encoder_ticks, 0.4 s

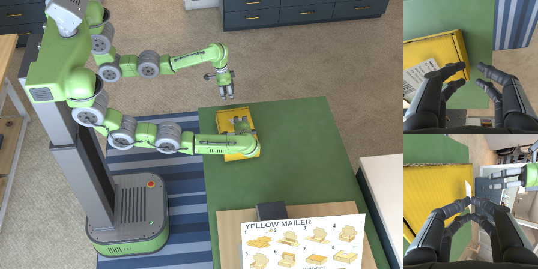R joints 7 31 36 21 99 -117 -55, 639 -52 957, 1 87 -50, 1 50 87, 0, tips 19 -5 145, 18 6 146, -18 6 146, -18 -6 145. L joints -5 4 77 26 43 -117 -54, 614 139 949, 19 -8 -98, 15 99 -5, 20, tips 18 18 146, 18 -18 147, -18 -18 146, -18 18 147. Torso joints 709. Base. Camera 446 -1224 2350, 1 63 -78, 100 -8 -5
2132,2402,2462,2292,3177,712,1422,0,19,-5,145,18,6,146,-18,6,146,-18,-6,145,1995,2091,2925,2345,2536,712,1437,20,18,18,146,18,-18,147,-18,-18,146,-18,18,147,709,0,0,2048

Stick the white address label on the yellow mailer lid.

2136,2418,2413,2289,3161,736,1376,0,19,2,142,18,-9,138,-18,-11,137,-18,6,140,1936,2205,2859,2254,2517,703,1555,20,18,18,147,18,-18,147,-18,-18,147,-18,18,147,709,0,0,2048
